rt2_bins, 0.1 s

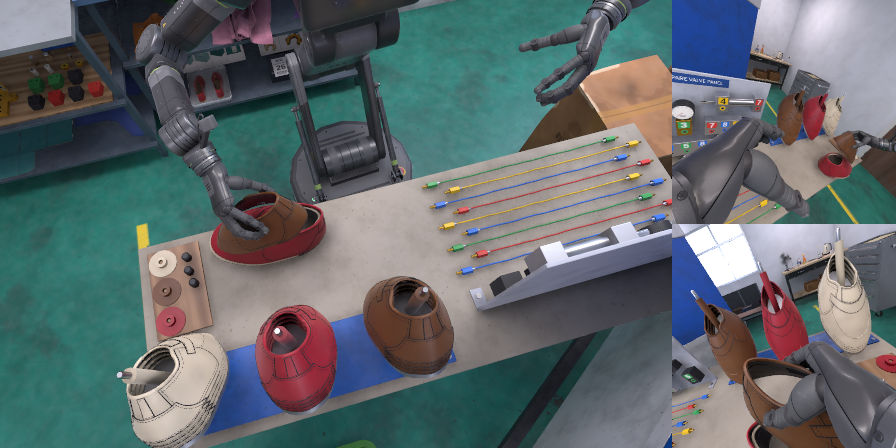R 422 -353 219, 38 74 -56, 89 -45 2, 76, tips 15 2 125, 20 91 128, 4 95 126, -12 98 122, -28 100 105. L 390 216 379, -19 -83 -53, -96 26 -7, 96, tips 16 12 123, 21 -102 125, 3 -106 126, -13 -107 122, -27 -102 104. Base. Camera 808 -312 993, -37 10 -92, 33 94 -2

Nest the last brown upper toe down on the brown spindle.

0 135 122 141 138 123 119 97 128 128 128 128 128 128 128 128 128 128 128 128 128 128 128 128 128 128 128 128 128 0 128 128 128 128 128 128 128 128 128 128 128 128 128 128 128 128 128 128
